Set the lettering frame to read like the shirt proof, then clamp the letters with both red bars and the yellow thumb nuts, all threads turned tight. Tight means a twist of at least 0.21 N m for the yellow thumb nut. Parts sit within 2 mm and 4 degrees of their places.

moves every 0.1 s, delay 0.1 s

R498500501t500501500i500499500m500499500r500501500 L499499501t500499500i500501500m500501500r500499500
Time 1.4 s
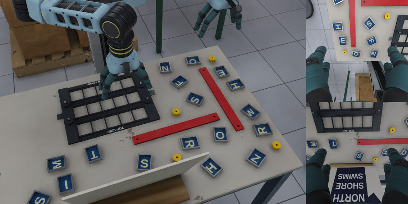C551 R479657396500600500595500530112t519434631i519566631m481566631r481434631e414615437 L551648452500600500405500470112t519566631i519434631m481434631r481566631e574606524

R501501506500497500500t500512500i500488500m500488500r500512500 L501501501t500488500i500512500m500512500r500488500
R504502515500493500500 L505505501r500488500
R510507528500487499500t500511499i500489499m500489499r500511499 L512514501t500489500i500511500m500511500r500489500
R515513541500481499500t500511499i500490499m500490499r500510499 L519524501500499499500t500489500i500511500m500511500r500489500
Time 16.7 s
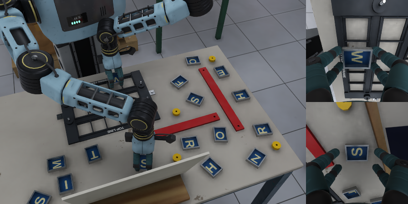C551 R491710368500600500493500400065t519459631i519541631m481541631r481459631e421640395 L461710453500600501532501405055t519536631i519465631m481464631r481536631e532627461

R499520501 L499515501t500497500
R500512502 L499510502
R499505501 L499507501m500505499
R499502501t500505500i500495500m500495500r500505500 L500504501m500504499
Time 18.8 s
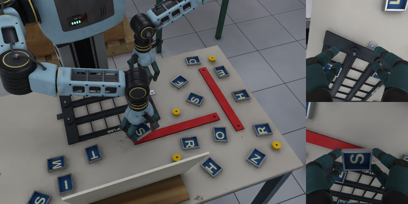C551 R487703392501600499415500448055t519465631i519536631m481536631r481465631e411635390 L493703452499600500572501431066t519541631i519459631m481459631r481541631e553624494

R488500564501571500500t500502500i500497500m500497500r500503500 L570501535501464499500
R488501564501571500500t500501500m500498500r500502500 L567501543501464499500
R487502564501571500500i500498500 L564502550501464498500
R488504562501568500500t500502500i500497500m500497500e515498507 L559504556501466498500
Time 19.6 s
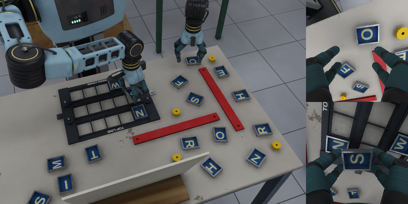C551 R481705433500600499449501586055t519465631i519536631m481536631r481465631e417633393 L537705480499600499600502504066t519541631i519459631m481459631r481541631e541642557

Rt500502500i500497500m500497500r500503500
Rt500501500i500498500m500498500r500502500 L502502504501498499500
Rr500501500
Rr500502500
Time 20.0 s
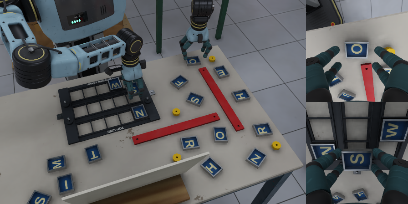C551 R480707438500600500468500595055t519465631i519536631m481536631r481465631e420635394 L542708487499600500599501514066t519541631i519459631m481459631r481541631e535644562

Rt500502500i500496500m500496500r500503500 L499499501500500499500
Rt500503499i500495499r500505499
Rm500495499
hold
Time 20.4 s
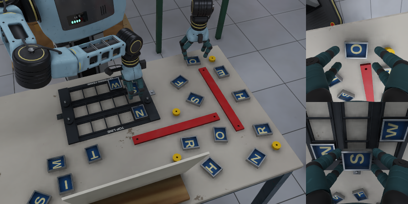C551 R480707438500600500468500595055t519465631i519536631m481536631r481464631e420635394 L542708487500600500599500515066t519541631i519459631m481459631r481541631e535644562

Rt500502500i500496500m500496500r500503500
Rm500497500
Ri500497500m500498500r500502500 L498499500
R499500500i500496500m500497500r500504500
Rt500503500m500496500
Ri500495500r500505500 L499499500
Rr500504500
hold
Rt500502500i500496499m500497499r500503499
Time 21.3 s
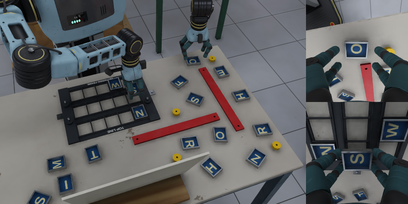C551 R480707438500600500468500595055t519465631i519536631m481536631r481465631e420635394 L542708487500600500599500515066t519541631i519459631m481459631r481541631e535644562

R498505500i500497499 L498504500
R497513500m500498500r500502500 L497511501
R497519500m500497500r500503500 L496518502
R498519500t500503500i500495500m500496500r500504500 L497522502
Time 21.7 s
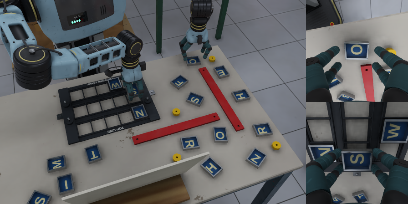C551 R480710438500600500468500595055t519465631i519536631m481536631r481464631e420636394 L542710487500600500599500515066t519541631i519459631m481459631r481541631e535643562

R498516500500501500500m500495500r500505500 L498520501
R499511500 L499515501
R499507500m500496500r500504500 L499508500e505494496
R499504500t500502500i500496500m500497500r500503500 Le503495499
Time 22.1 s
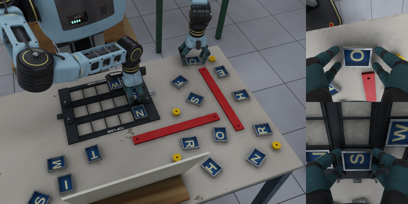C551 R480715438500600500469500595055t519465631i519536631m481536631r481465631e420639394 L541717487500600500599500515066t519541631i519459631m481459631r481541631e537642561

R498503500i500497500m500498500r500502500 L498501500t500495500i500504500m500505500r500495500
L498501500
Rt500501500i500499500m500499500r500501500 Lt500495500i500504500m500505500r500495500
R499498500t500501500i500499500m500499500r500501500 Li500504500m500504500r500496500
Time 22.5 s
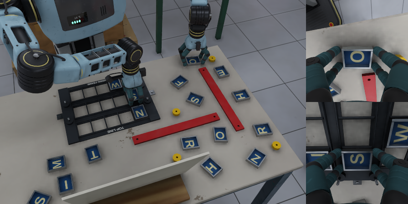C551 R479716437500600500469500595055t519465631i519536631m481536631r481464631e420639394 L541717487500600500599500515059t519537631i519461631m481463631r481538631e538641560

R499495500t500498500i500502500m500502500r500498500 L499499501t500490499i500516498m500516498r500484498
R499489500t500496500i500504500m500504500r500496500 L499498501t500486498i500523496m500522496r500478496
R499482501t500495500i500505500m500505500r500495500 L499492501t500489498i500517497m500517497r500482497
R499477501 L499482500t500493499i500511498m500512498r500488498
